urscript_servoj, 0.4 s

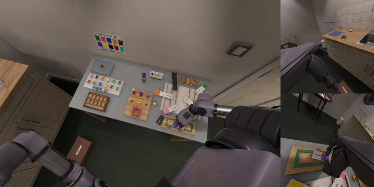R joints -56 46 125 64 -50 -82, 94 -324 61, 2 -7 -100, 3 100 -7, 4, tips 16 33 109, 22 60 109, 5 44 74, -11 40 66, -27 37 60. L joints 20 -1 105 -47 -100 85, 509 394 335, 40 14 -91, 12 -99 -10, 96, tips 15 12 123, 26 -105 124, 5 -106 125, -16 -106 122, -40 -102 103. Torso joints 730. Base. Camera 200 -40 887, 26 -26 -93, -71 -71 0
servoj([-0.9837, 0.8008, 2.1782, 1.1105, -0.8800, -1.4316]) # right
rq_move(244) # right
set_thumb([0.016, 0.033, 0.109]) # right
set_index([0.022, 0.060, 0.109]) # right
set_middle([0.005, 0.044, 0.074]) # right
set_ring([-0.011, 0.040, 0.066]) # right
set_little([-0.027, 0.037, 0.060]) # right
servoj([0.3460, -0.0135, 1.8268, -0.8128, -1.7467, 1.4917]) # left
rq_move(0) # left
set_thumb([0.015, 0.012, 0.123]) # left
set_index([0.026, -0.105, 0.124]) # left
set_middle([0.005, -0.106, 0.125]) # left
set_ring([-0.016, -0.106, 0.122]) # left
set_little([-0.040, -0.102, 0.103]) # left
set_torso([0.730])
set_base([0.000, 0.000, 0.0000])

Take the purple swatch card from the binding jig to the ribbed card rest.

servoj([-0.9091, 0.6929, 2.0595, 1.2631, -0.9988, -1.8316]) # right
rq_move(189) # right
set_thumb([0.016, 0.019, 0.109]) # right
set_index([0.023, 0.074, 0.109]) # right
set_ring([-0.012, 0.040, 0.066]) # right
set_little([-0.027, 0.038, 0.059]) # right
